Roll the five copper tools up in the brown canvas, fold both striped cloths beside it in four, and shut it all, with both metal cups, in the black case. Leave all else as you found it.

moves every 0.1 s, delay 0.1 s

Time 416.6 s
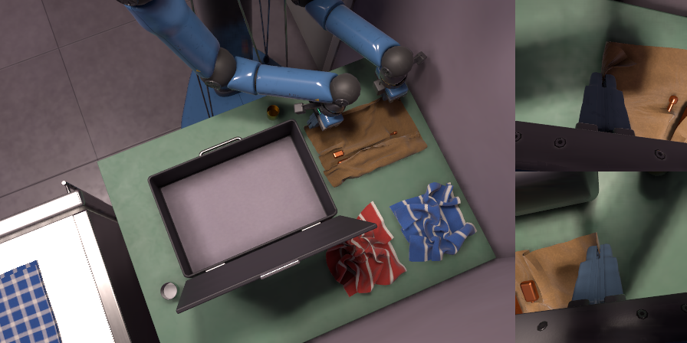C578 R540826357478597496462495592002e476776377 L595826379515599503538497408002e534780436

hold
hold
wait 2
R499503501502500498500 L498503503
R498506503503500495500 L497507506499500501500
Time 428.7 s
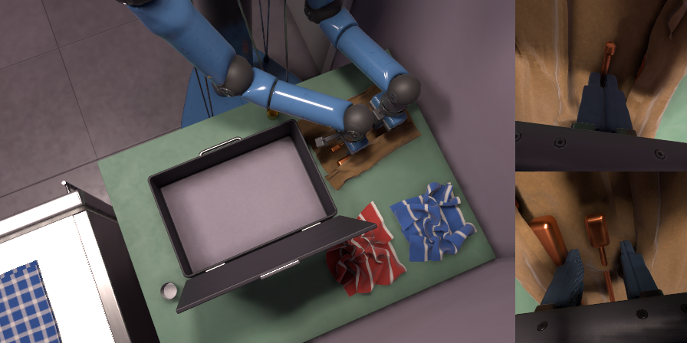C578 R565833344506600503450500587042e487770369 L586828357494600496550500414005e545782424

L500493500
L500493499
hold
hold
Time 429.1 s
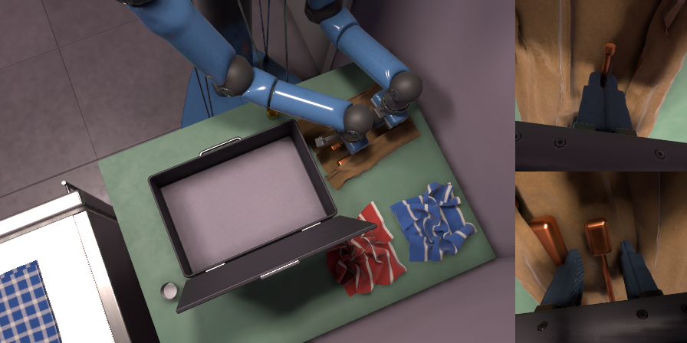C578 R565833344506600503450500587042e487770369 L586824357494600496550500414005e545782424

hold
L501500500
hold
L501500500
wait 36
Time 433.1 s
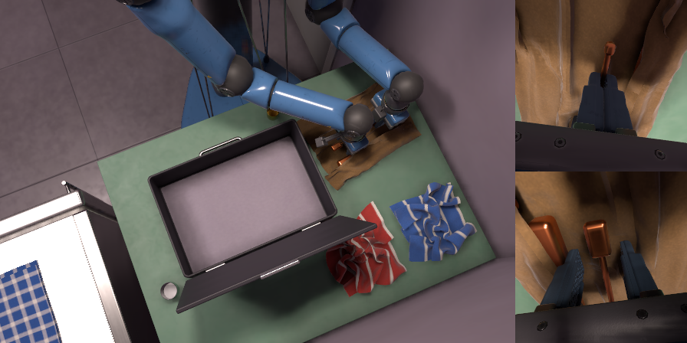C578 R565833344506600503450500587042e487770369 L587825357494600496550500414005e545782424

hold
R498499501500500500494
R498491500500500500490
R500487499500500500490
R500489501500500500479
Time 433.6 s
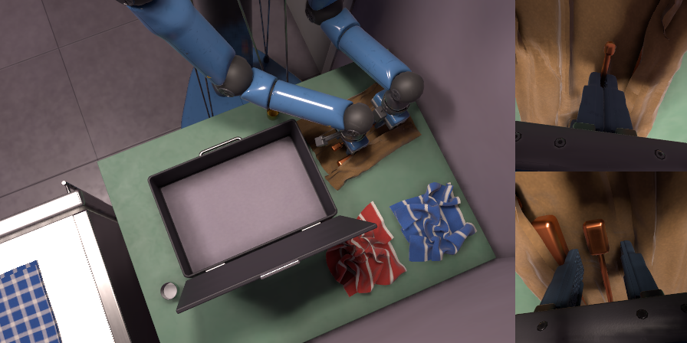C578 R565830344505600503450500587035e486770369 L587825357494600496550500414005e545782424

R500490501
R499492501
R499495501
hold
